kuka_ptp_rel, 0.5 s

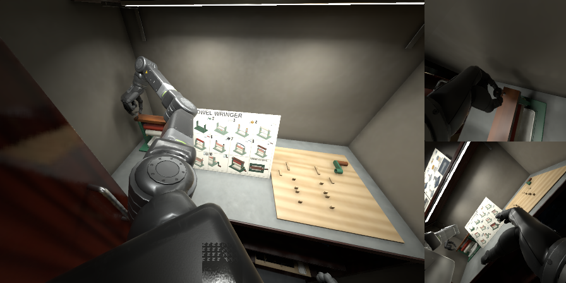R joints -31 12 -3 138 -86 58 -163, 197 -21 182, -28 96 6, 96 27 3, 96, tips 15 -12 123, 21 106 124, 4 106 125, -13 107 122, -28 104 102. L joints 69 64 71 48 -93 -101 72, -29 817 228, -1 1 -100, 99 11 0, 12, tips 16 -28 124, 15 -65 125, 6 -45 63, -10 -43 56, -22 -42 51. Torso joints 390. Base. Head 63 41. Camera 26 79 590, 34 67 -66, 89 -45 0

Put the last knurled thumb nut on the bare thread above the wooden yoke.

L: PTP_REL {A1 -1.12, A2 0.12, A3 2.21, A4 -0.18, A5 0.07, A6 1.10, A7 -0.20}
L: GRIP(0.0)
